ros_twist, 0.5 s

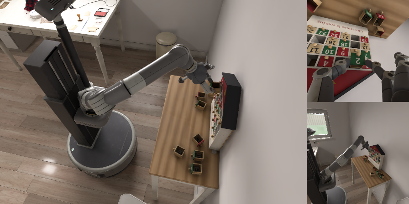R 755 103 269, 64 19 -74, -24 97 4, 40, tips 0 -33 176, 30 108 170, 0 31 178, -30 109 170. Base. Camera 627 -616 1050, -14 56 -81, 97 24 -1

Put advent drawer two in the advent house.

twist: {linear: {x: 0.021, y: -0.008, z: -0.001}, angular: {x: 0.02, y: 0.03, z: 0.02}}
gripper: {position: 0.025}
thumb: {thumb_x: 0.000, thumb_y: 0.000, thumb_z: 0.000}
index: {index_x: 0.000, index_y: 0.000, index_z: 0.000}
middle: {middle_x: 0.000, middle_y: 0.000, middle_z: 0.000}
ring: {ring_x: 0.000, ring_y: 0.000, ring_z: 0.000}
cmd_vel: {linear: {x: 0.000, y: 0.000}, angular: {z: 0.000}}
